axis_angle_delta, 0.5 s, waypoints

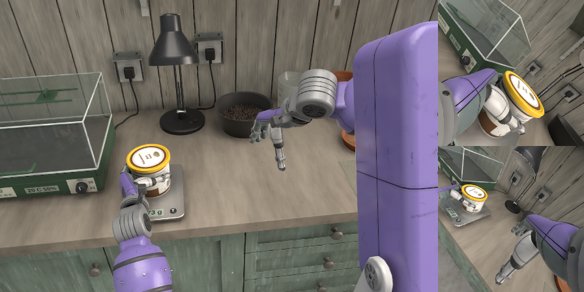R 558 58 209, 0 3 -100, 94 35 1, 96, tips 15 -11 123, 21 104 125, 4 104 126, -12 105 122. L 675 348 84, 80 -57 -21, -58 -81 -2, 96, tips 15 6 125, 21 -107 122, 3 -105 125, -13 -104 122. Camera -70 228 707, 80 -7 -60, -11 -99 -2

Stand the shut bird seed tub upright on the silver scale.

right position: 0.0 0.0 0.0; thumb: 0.0 0.0 0.0; index: 0.0 0.0 0.0; middle: 0.0 0.0 0.0; ring: 0.0 0.0 0.0
left rotation: -0.97 0.22 0.09 0.2; thumb: 0.1 2.3 -1.1; index: 0.0 -1.5 -0.8; middle: 0.1 -1.7 -1.0; ring: 0.1 -1.8 -1.0
